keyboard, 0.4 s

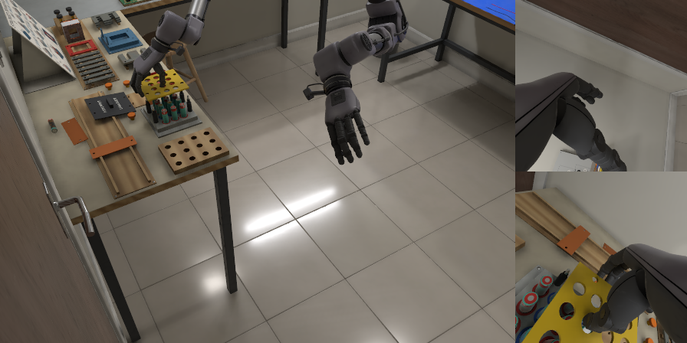R -373 866 1325, -3 100 2, -86 -1 -52, 56, tips 16 11 124, 24 82 125, 5 82 125, -12 43 56, -28 40 51. L 193 699 804, 39 78 -49, 32 39 86, 96, tips 15 12 123, 26 -105 124, 5 -106 125, -16 -106 122, -40 -102 103. Base. Camera 1778, -1 69 73, 100 2 0

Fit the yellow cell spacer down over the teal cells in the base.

R> f5 e1 x15
